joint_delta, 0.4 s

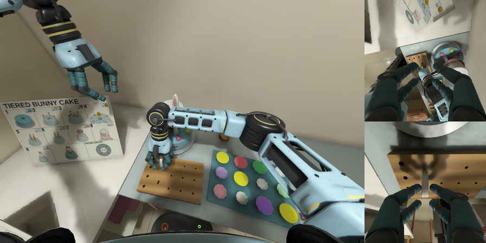R joints 75 4 -87 86 -84 90 3, 330 87 92, -36 7 -93, -19 -98 0, 15, tips 19 -15 131, 19 16 131, -19 16 131, -19 -16 131. L joints 144 47 -126 92 -46 96 10, 443 233 362, -8 -16 -98, 89 -46 0, 29, tips 19 23 131, 19 -22 131, -19 -22 131, -19 23 131. Torso joints 682. Base. Camera 132 1 579, 66 -1 -75, -1 -100 0

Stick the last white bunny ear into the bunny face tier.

R496499496497497497497491t500504500i500497500m500491500r500508500 L500500500500500500500501t500500500i500500501m500500501r500500500 B500500500
